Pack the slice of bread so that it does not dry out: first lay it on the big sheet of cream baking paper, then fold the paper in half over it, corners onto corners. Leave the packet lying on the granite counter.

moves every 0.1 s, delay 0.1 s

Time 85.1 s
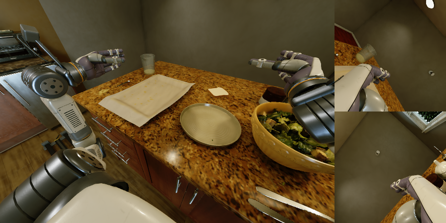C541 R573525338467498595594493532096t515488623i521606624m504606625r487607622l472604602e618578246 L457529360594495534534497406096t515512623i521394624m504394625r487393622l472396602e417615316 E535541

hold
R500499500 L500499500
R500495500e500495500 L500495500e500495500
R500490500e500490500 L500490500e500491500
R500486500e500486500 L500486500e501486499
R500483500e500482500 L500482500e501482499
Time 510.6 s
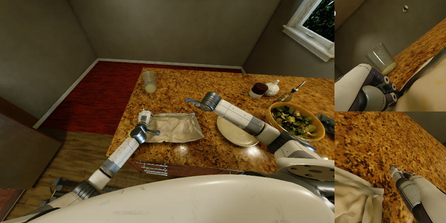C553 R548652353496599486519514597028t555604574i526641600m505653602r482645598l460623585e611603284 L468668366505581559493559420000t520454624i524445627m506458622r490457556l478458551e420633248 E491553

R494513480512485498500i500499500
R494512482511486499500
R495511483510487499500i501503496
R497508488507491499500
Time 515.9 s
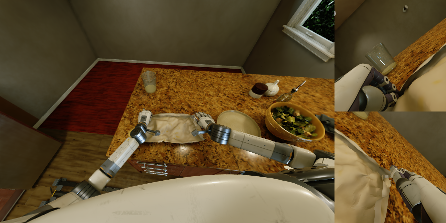C553 R550657336499599512495488599030t555604574i527644597m504653602r482645598l460623585e624597266 L468668366505581559493559420000t520454624i524445627m506459622r490457556l478458551e420633248 E491553

R492511525506500500500
R492511525506500500500e487515507
R494512519505500500500
R497512513504500500500
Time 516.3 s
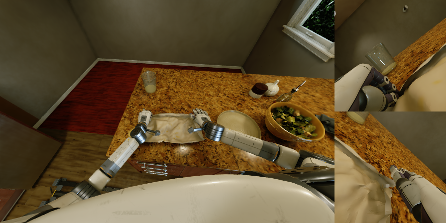C553 R547662345499598520495480598030t555604574i527644597m504653602r482645598l460623585e619603269 L468668366505581559493559420000t520454624i524445627m506459622r490457556l478458551e420633248 E491553

R499513507503500500500
R500513504502500500500
R500514503502500500500
R501513503502500500500
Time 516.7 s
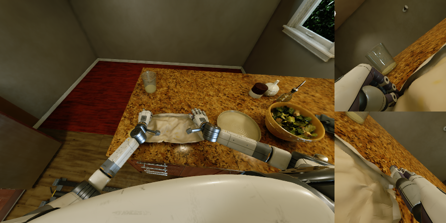C553 R546667348499597523495477597030t555604574i527644597m504653602r482645598l460623585e616607268 L468668366505581559493559420000t520454624i524445627m506459622r490457556l478458551e420633248 E491553

R502512502502500501500
R502512502502500501500
R503511503502500500500
R503511504503499500500
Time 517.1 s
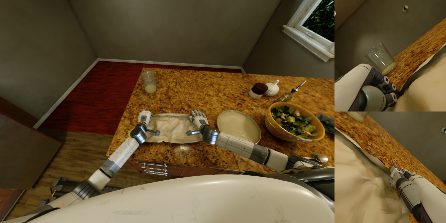C553 R547672349498597526495474596030t555604574i527644597m504653602r482645598l460623585e615609266 L468668366505581559493559420000t520454624i524445627m506459622r490457556l478458551e420633248 E491553

R503511504503499500500
R503511503502500500500
R502510503502500500500
R502511503503500500500
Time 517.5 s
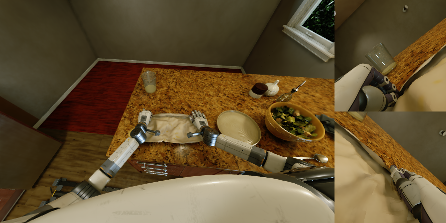C553 R549677350498596529494471595030t555604574i527644597m504653602r482645598l460623585e613611264 L468668366505581559493559420000t520454624i524445627m506459622r490457556l478458551e420633248 E491553

R503511503503500500500
R503511503502499500500
R502509503502499500500
R501508502502500500500e498503500
